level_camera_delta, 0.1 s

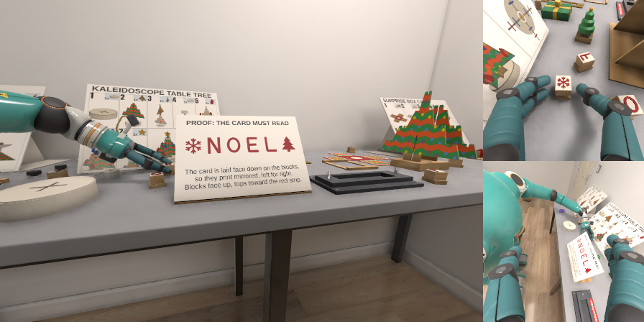R 207 -219 158, -92 40 4, -9 -30 95, 126, tips 0 -75 146, 12 74 147, -12 74 147. L -210 107 427, 74 55 38, 46 1 -89, 41, tips 0 29 146, 12 -27 147, -12 -31 147. Base. Camera 130, 0 21 98, 100 0 0

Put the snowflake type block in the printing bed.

R500500500 L500483501499500501490t500495499i500503498m500504499
